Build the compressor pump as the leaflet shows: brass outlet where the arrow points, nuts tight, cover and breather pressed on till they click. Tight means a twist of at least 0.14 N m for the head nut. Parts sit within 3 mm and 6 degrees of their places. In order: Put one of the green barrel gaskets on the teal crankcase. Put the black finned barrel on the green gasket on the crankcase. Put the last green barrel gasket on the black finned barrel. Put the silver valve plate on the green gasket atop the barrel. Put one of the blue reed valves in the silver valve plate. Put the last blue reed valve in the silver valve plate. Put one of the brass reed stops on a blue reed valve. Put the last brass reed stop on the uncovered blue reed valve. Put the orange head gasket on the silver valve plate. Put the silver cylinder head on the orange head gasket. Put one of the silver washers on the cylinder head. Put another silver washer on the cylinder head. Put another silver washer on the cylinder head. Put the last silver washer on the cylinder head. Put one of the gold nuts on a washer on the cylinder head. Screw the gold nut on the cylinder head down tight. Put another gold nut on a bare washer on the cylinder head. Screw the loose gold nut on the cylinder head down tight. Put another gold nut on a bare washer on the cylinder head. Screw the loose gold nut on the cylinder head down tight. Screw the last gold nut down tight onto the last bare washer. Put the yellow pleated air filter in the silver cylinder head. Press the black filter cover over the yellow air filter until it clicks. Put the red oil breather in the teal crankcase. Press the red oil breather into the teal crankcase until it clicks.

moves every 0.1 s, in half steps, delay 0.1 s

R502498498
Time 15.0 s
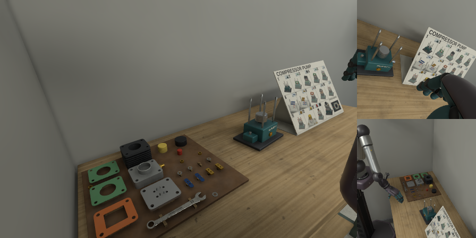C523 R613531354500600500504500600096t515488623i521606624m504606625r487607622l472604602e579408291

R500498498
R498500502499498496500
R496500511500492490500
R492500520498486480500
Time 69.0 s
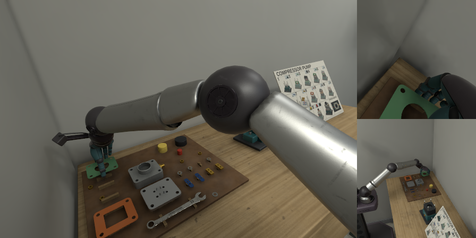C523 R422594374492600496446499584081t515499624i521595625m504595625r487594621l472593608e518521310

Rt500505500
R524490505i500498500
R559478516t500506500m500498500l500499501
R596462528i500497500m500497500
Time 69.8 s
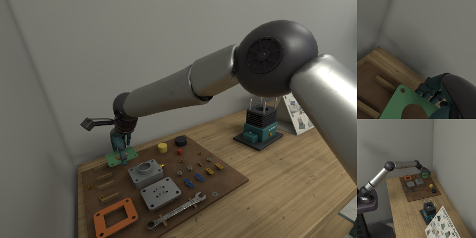C523 R442586380492600496446499584081t515499624i521595626m504594625r487594621l472592608e531509311

R627450536t500507500i500498500m500498500e598454509
R627450536498498498500t500506501e598462507
R627450536t500504501
R627450536i500499500m500499500
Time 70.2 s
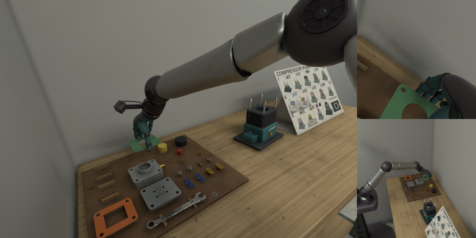C523 R464578386492600495446499584080t515499624i521595625m504594625r487594621l472592608e548500312

R627450536t500503500
R627450536
R627450536500498500500
R625450536
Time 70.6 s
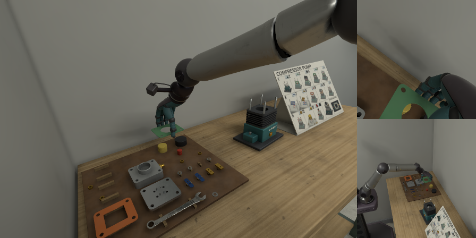C523 R488569392492600495445500584081t516499624i521595625m504594625r487594621l472592608e566493310

R627452536t499502500
R626452534
R627452536500498498500e570496493
R627452536e569502495
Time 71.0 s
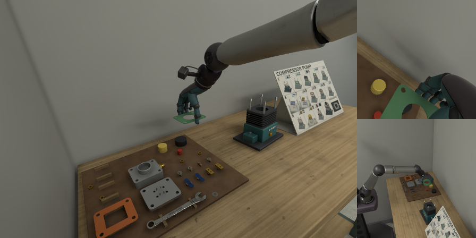C523 R506562398492600495445500583081t515498624i521595625m504594625r487594621l472592608e576492308

R627458536
R629464535
R631470535t500502501
R631476537
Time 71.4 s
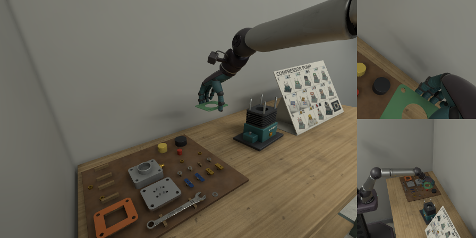C523 R528555404493600495444500583081t515498624i521595625m504594625r487594621l472592608e587492306

R633484538498498500500
R631492539
R633498536t500506500
R633502536500498498500t500508501i500498501
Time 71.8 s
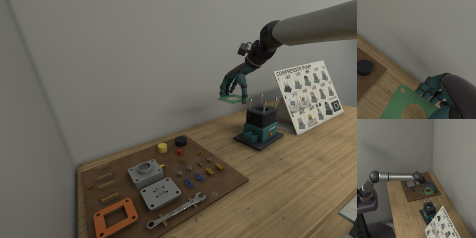C523 R550552410493600494443501582081t515498624i521595625m504594625r487594621l472592608e596495307

R633504536i500497501m500498501
R626506534t500505500m500498500
R613506530t500505500r500498501
R585504522t500506500
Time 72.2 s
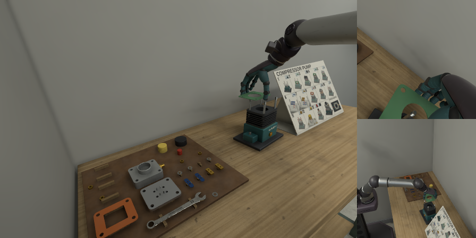C523 R572553416494600494442501582080t515499624i521595626m504594625r487594621l472592608e604500310

R550500512t500506501
Rt500505501i500498500r501500500e511512506
Rt500504501i500499500m500499500
Rt500503500
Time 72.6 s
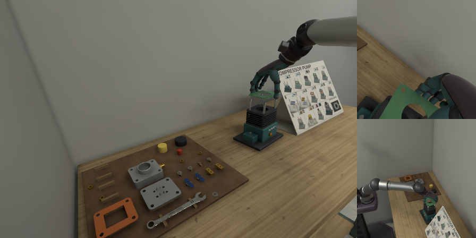C523 R581554419494600494442501582080t516499624i521595626m504594625r488595622l472592608e608504313

Rt500505500i500498500
R499500496t500507500i500497500m500498500
R497508497502498498500t500506501
R495516495t500504500i500498500m500499500r499499500
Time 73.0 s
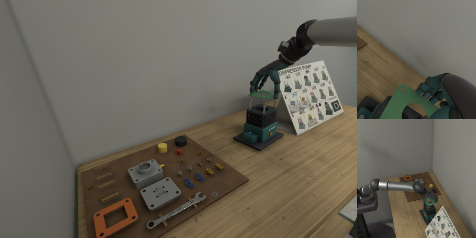C523 R581554418494600494442501582080t516500624i521595625m504594625r488595622l472592608e609505313

R495518497t500503500
R497516497i500499500
R500514498t500503501
R500512498
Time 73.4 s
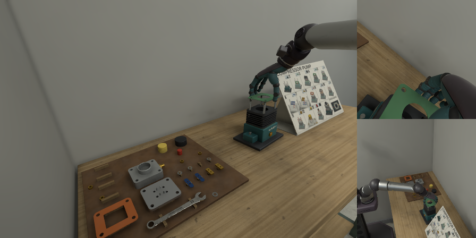C523 R580557418495600494442502581080t516499624i521595625m504594625r487595622l472592608e609505313

R500508498t500502501
hold
hold
hold
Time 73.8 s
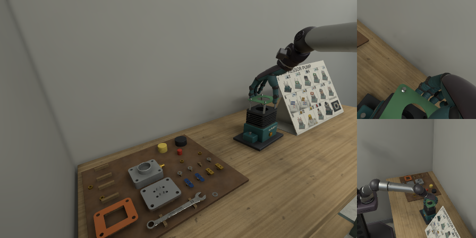C523 R580559418495600494442501581081t516499625i521595625m504594625r487595622l472592608e609505313

Rt499505500
Ri500498501
R497498497
R495498495t500503500r501499500
Ri500498500
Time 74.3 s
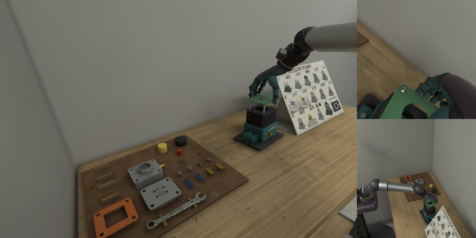C523 R580559418495600494442502581080t515499624i521595626m504594625r487595622l472592608e609505313

Ri500499500
Rt500503501
Rt500502501
hold
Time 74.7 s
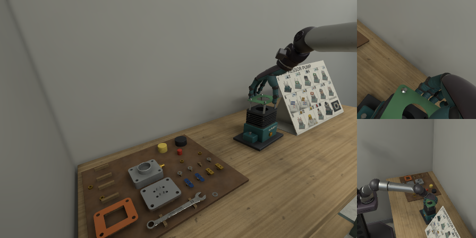C523 R580559418495600494442502581081t515499624i521595625m504594625r488595621l472592608e609505312

R499500496t501504500i500498500r499499500
R499514496t501507500i500497500m500498500
R499532496
R499540496t501505501r500499500l500499500
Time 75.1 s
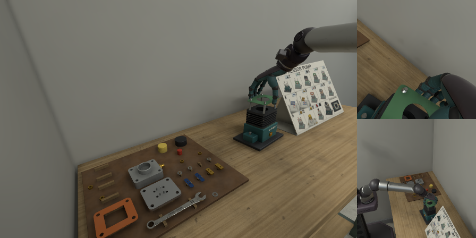C523 R580560418495600495442502581079t515500624i521595625m504594625r487594621l472592608e609505312

R500536498t501504501
R500522498t501503501i500498501m500499500
hold
R499504496t501503500
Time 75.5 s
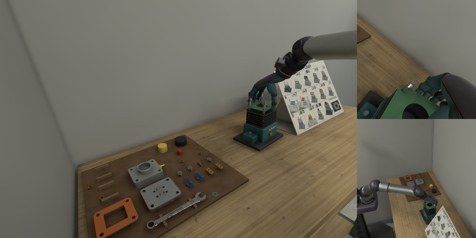C523 R580566418495600494442502581080t515499625i521595625m504593625r487594621l472591608e610506313

R499500496t501504500i500497500
Rt501507500i500496500
Rt501506500i500497500
Rt500503500i500498500l500498501
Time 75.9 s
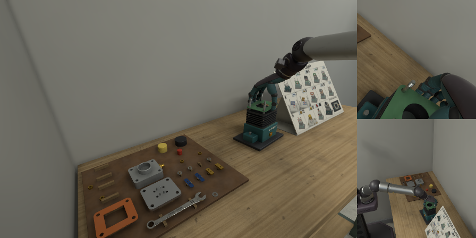C523 R580566418495600495442502581079t515500624i521595625m504593625r487594621l472592608e610506313

Rt500499500i500500501m500499500l500499500
Rt500497500i500502500m500502500r500502500l500502500
Rt500496500i500504500m500505500r500505500l500504499
R499498496500500500500t500492500i500507499m500509500r500509500l500510496
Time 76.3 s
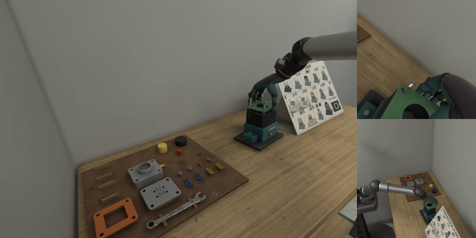C523 R580566418495600494442502581083t515497624i521596625m504594625r487595621l472593608e610506313

Rt500494500i500505500l501509496
Rt500497500l501507496
Rl500503498
R500498498t500501500l499500500
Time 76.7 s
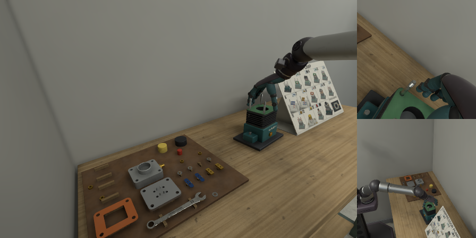C523 R580566418495600494442502581096t515490624i521603625m504602625r487603621l472603603e610506313

Rl500499501
Rl500498501
Rl500499501
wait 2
R500482498
R500468498
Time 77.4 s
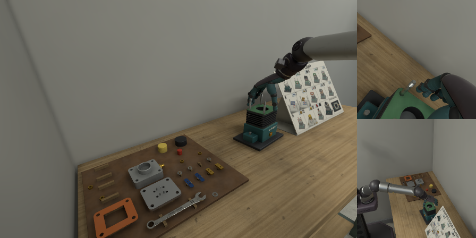C523 R580566418495600494442502581096t515492624i521602625m504602625r487603621l472602604e610506313

R500454498
R499452496
R499450496
R500450498
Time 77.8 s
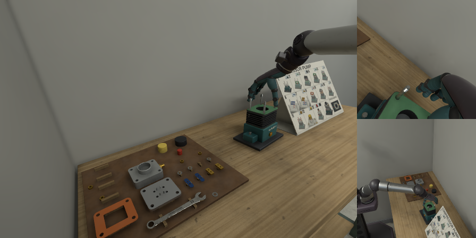C523 R580559418495600494441502581096t515492624i521602625m504602625r487603621l472602604e609505312

R497448497
R492448492
R466454468
R437466444502502498500
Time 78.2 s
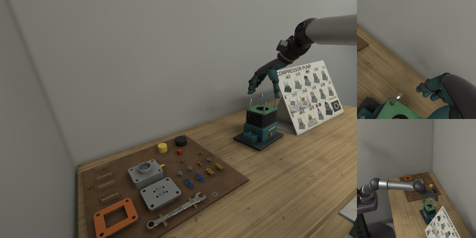C523 R580552418495600494442502581096t515492624i521602625m504602625r487603621l472602604e607503312

R409488424
R397508412502504498500
R394526409e472444430
R394532409502504500500e469450433
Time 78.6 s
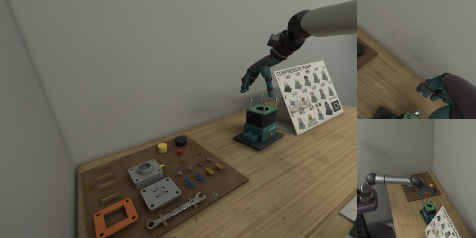C523 R564549406496600495443502582096t515492624i521602625m504602625r487603621l472602604e601491299

R394536409
R392534409502502498500
R392536409502502498500
R392534409
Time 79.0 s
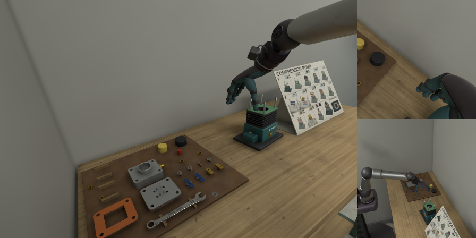C523 R548554393497600496444501583096t515492624i521602625m504602625r487603621l472602604e597486292

R394536409502502500500
R394534411502502500500
R394534411502504500500
R394534411
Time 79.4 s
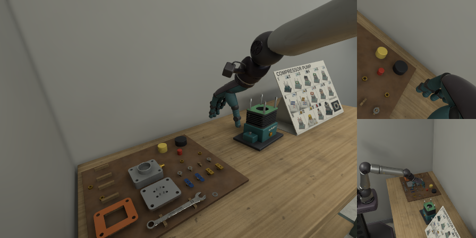C523 R530561378498600497445501584096t515492624i521602625m504602625r487603621l472602604e587480284

R396534408502504500500
R396534408502502498500
R394534409502502498500
R394536411502502498500
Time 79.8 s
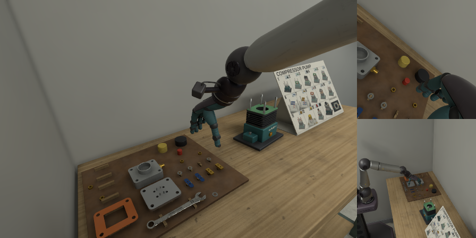C523 R511567363498600498447501585096t515492624i521602625m504602625r487603621l472602604e578478278

R394536411502502500500
R396536410502504500500e453504508
R397534412
R407530420502504500500
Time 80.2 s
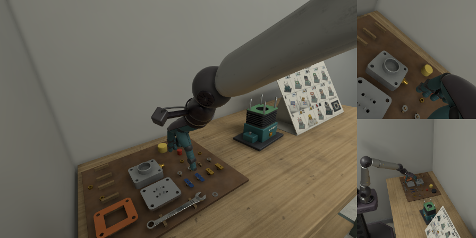C523 R493573348500600499448501585096t515492624i521602625m504602625r487603621l472602604e570478278

R435520445
hold
hold
hold
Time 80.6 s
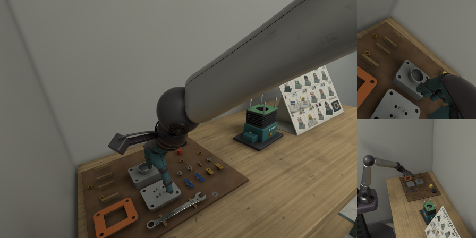C523 R480577338500600500449500586096t515492624i521602625m504602625r487603621l472602604e563479280

hold
R502498498
hold
Rt500499500i501501500r500492501l500498501
Rt500498499i502502499m501502500r501464495l502481506
Rt500497499i503503499m502503500r502444473l506450497
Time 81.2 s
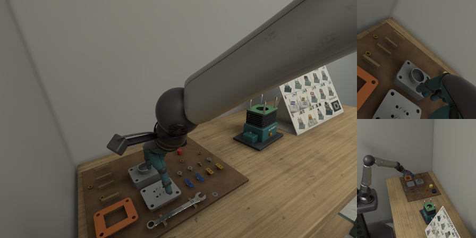C523 R480577338500600500449500586096t515491624i521603625m504602625r487601622l472601604e563479280

Rm502504500r503451449l507441470
Rt500498500r502476456l504462453
Rr501495477l501488463
Rl500500486
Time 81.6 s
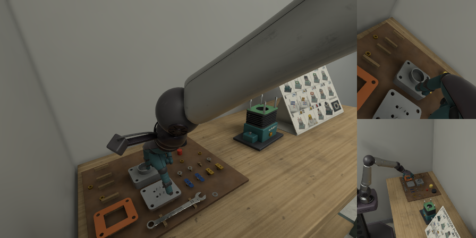C523 R480577338500600500449500586096t515488623i524603625m506606625r490540575l478538577e563479280

Rr500500498
R501510504502500498500t500504501i500498500m500498500r500500496l501501497
R495528513503498495500t500515504i500493502m500492501l501501496
R491546523505498493500t500508502i500497501m500494500r500500497
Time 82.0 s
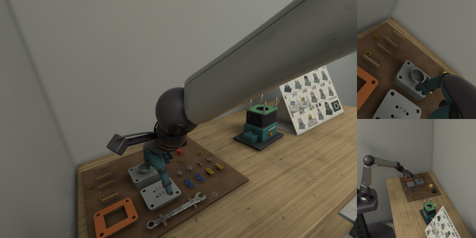C523 R480578338500600500449500586096t515489623i524602625m506606625r490540569l478538562e562479280

R488554529505498493500t500497500i500505499m501500500r500500499l500500499
R490554527505500493500m500503499
R494552518
R498548509503500497500
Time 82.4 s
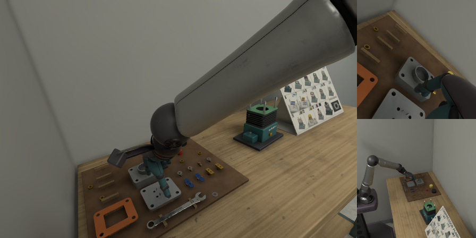C523 R478586342505600502449501586094t515492624i523601626m506603625r490540566l479539559e556482286

R501544504
R502538502
R502532500
R502522500
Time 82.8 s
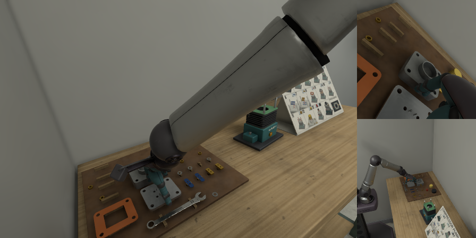C523 R477594344506600504449500586096t515490624i523601626m506603625r490540566l478539559e551485289

hold
hold
hold
hold
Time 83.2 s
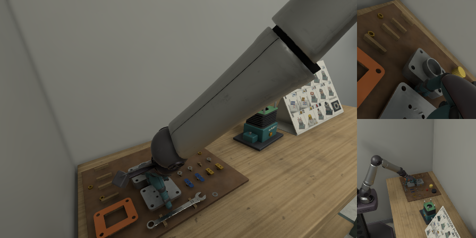C523 R477597344506600504449500586096t515490624i523601626m506603625r490540566l478539559e549485290

hold
R504500499m500500501
R504500501
hold
R504500501
hold
Rm500501500
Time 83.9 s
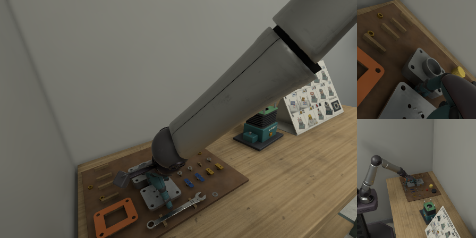C523 R478597344506600504448500586096t515490624i523601626m506603626r490540566l478539559e549485290

hold
Rt500506501i500498500m500497500
Ri500498500
Rt500505500i500499499m500496499
Rt500504499i501506498m500496499
Rt500503500m500496500
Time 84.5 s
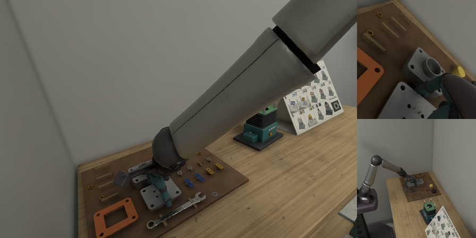C523 R478597344506600504449500586087t515496625i523597627m506599626r490540566l478539559e549485290

Rt500505500m500495500
Rt500506500m500495500
Rt500502500m500499500
Rt500514501i500498501m500493500r500500499l500501499
Rt501528500i499491502m500487500r500500497l501500497
